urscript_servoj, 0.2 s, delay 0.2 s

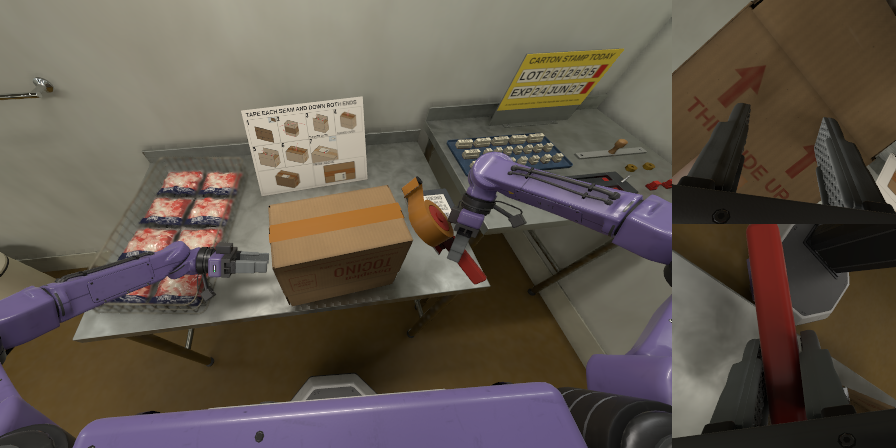R joints 100 63 61 93 -28 -109 7, 422 -330 162, -46 20 -87, -66 57 48, 26. L joints 68 63 73 90 17 -67 -68, 449 164 129, 0 -98 -19, 76 12 -64, 50. Torso joints 826. Base. Head -4 54. Camera 124 -6 733, 58 -4 -81, -7 -100 0
servoj([1.7436, 1.1002, 1.0728, 1.6172, -0.4871, -1.9097, 0.1287]) # right
rq_move(184) # right
servoj([1.1793, 1.0949, 1.2697, 1.5785, 0.2995, -1.1641, -1.1846]) # left
rq_move(119) # left
set_torso([0.826])
set_base([0.000, 0.000, 0.0000])
set_head([-0.0686, 0.9440])

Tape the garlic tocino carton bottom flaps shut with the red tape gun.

servoj([1.6951, 0.8761, 0.9512, 1.5479, -0.8971, -1.9139, 0.3273]) # right
rq_move(255) # right
servoj([1.1806, 1.0972, 1.2698, 1.5808, 0.2993, -1.1652, -1.1834]) # left
set_torso([0.825])
set_base([0.000, 0.000, -0.0001])
